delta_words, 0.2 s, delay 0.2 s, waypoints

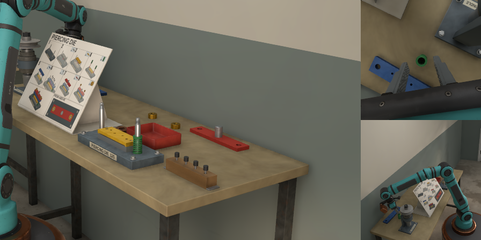R -441 496 2406, -8 94 -33, -97 0 23, 49. Base. Camera 590, 1 28 96, 100 -3 0

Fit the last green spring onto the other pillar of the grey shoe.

R right 1 down 19 near 1 cw 1 B500500500
